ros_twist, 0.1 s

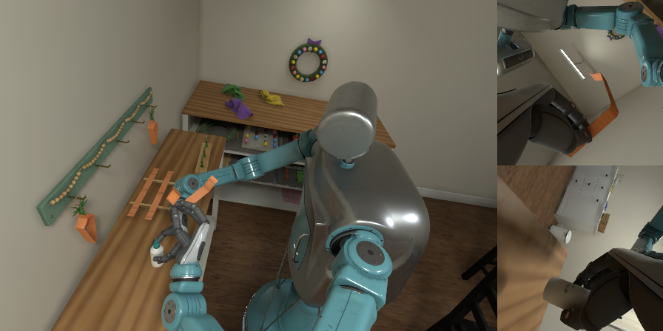R 564 127 99, 61 63 -48, -70 71 5, 28, tips 16 22 125, 21 67 125, 4 64 125. L 500 132 314, 73 -64 24, 68 64 -36, 0, tips 14 -42 123, 20 -52 124, 3 -51 125. Base. Camera 365 572 825, -3 -79 -62, -99 -8 14

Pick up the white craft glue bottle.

right_twist: {linear: {x: 0.022, y: -0.150, z: 0.158}, angular: {x: 0.37, y: 0.71, z: -0.40}}
right_gripper: {position: 0.014}
right_thumb: {thumb_x: 0.000, thumb_y: 0.000, thumb_z: 0.000}
right_index: {index_x: 0.000, index_y: 0.000, index_z: 0.000}
right_middle: {middle_x: 0.000, middle_y: 0.000, middle_z: 0.000}
left_twist: {linear: {x: 0.000, y: 0.000, z: 0.000}, angular: {x: 0.00, y: 0.00, z: 0.00}}
left_gripper: {position: 0.000}
left_thumb: {thumb_x: 0.000, thumb_y: 0.000, thumb_z: 0.000}
left_index: {index_x: 0.000, index_y: 0.000, index_z: 0.000}
left_middle: {middle_x: 0.000, middle_y: 0.000, middle_z: 0.000}
cmd_vel: {linear: {x: 0.000, y: 0.000}, angular: {z: 0.00}}
